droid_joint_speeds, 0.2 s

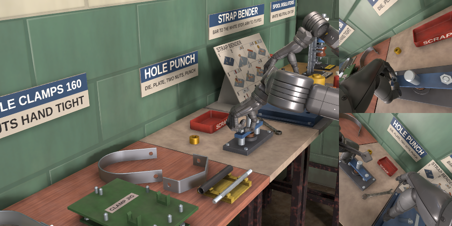R joints 115 58 -71 121 -98 97 -119, 451 -224 205, 0 0 -100, 100 0 0, 96, tips 15 -12 123, 21 106 124, 4 106 125, -13 107 122, -28 104 102. L joints 116 15 -103 96 68 -82 97, 551 10 59, 0 0 -100, -97 -23 0, 6, tips 17 -31 107, 18 -61 108, 6 -43 74, -10 -40 66, -22 -39 60. Torso joints 191. Base. Camera 247 1334 606, 37 -87 -33, -92 -38 -4

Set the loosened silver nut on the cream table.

[0.00, 0.00, 0.00, 0.00, 0.00, 0.00, 0.00, 0.00, 0.000, 0.000, 0.000, 0.000, 0.000, 0.000, 0.000, 0.000, 0.000, 0.000, 0.000, 0.000, 0.000, 0.000, 0.000, 0.01, -0.01, 0.02, 0.00, 0.02, -0.02, -0.01, 1.00, 0.005, -0.036, -0.020, 0.006, 0.035, -0.019, 0.002, 0.001, -0.013, 0.000, -0.004, -0.011, 0.004, 0.000, -0.015, 0.000, 0.000, 0.000, 0.00]
